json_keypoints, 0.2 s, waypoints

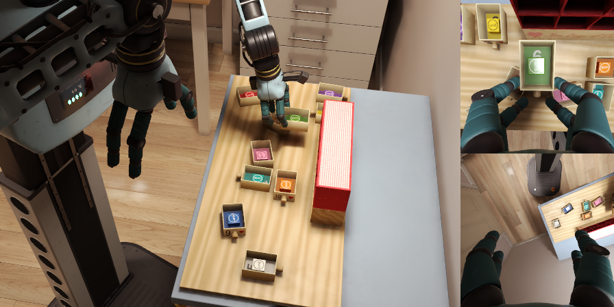R 335 -93 1312, 0 0 -100, 0 100 0, 112, tips 19 -66 131, 19 66 131, -19 66 131, -19 -66 131. L 284 415 907, 21 10 -97, 39 -92 -1, 45, tips 19 30 131, 19 -31 131, -19 -22 130, -19 22 130. Base. Camera 718 -492 1873, -36 56 -74, 85 53 -1
{"right": {"points": [335.7, -92.5, 1432.5, 335.5, -158.4, 1312.5, 335.4, -26.7, 1312.4], "thumb": [18.6, -65.8, 131.2], "index": [18.6, 65.7, 131.2], "middle": [-18.6, 65.7, 131.2], "ring": [-18.6, -65.7, 131.2]}, "left": {"points": [259.1, 402.7, 1024.3, 296.4, 384.7, 907.1, 271.1, 444.8, 907.9], "thumb": [18.7, 30.3, 130.7], "index": [18.6, -31.1, 131.4], "middle": [-18.6, -22.1, 129.7], "ring": [-18.6, 21.7, 129.9]}, "base": [0.0, 0.0, 0.000]}

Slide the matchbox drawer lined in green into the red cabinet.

{"right": {"points": [335.9, -92.6, 1432.4, 335.6, -158.3, 1312.3, 335.6, -26.6, 1312.5]}, "left": {"points": [274.5, 409.4, 1020.5, 308.6, 397.9, 903.3, 289.6, 444.3, 904.0], "thumb": [18.7, 24.4, 129.9], "index": [18.6, -21.3, 129.9], "middle": [-18.6, -21.9, 129.6]}, "base": [0.1, -0.1, 0.000]}
